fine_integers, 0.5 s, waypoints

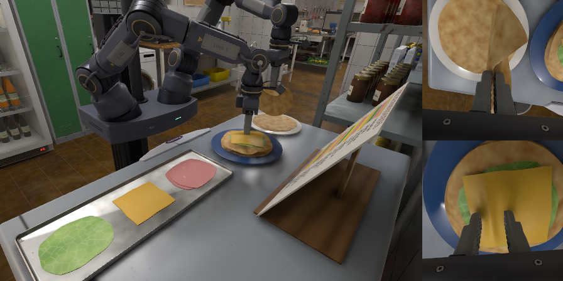R 537 53 60, 0 0 -100, 57 -82 0, 27. L 513 239 176, 0 0 -100, 11 -99 0, 3. Base. Camera 920 -577 402, -57 67 -48, 75 67 4
53734,5297,5950,-29945,-9342,-2,2698,51340,23917,17576,-31340,-1718,-55,313,0,0,0

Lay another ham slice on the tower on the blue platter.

54242,-1224,7538,-31036,-4654,-4,2169,51996,21849,17576,-31334,-1724,-58,540,0,-3,1
